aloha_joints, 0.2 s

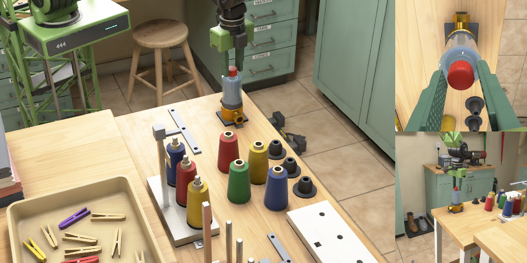R joints -8 39 96 0 45 -168, 880 110 149, 0 -1 -100, 7 100 -1, 37. Torso joints 611. Base. Camera 1866 -764 930, -64 49 -60, 63 78 -4
[-0.135, 0.675, 1.675, -0.008, 0.792, -2.933, 0.35, 0.611, 0.000, 0.000, 0.000]

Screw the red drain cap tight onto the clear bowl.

[-0.135, 0.675, 1.675, -0.008, 0.793, -2.926, 0.01, 0.611, 0.000, 0.000, 0.000]
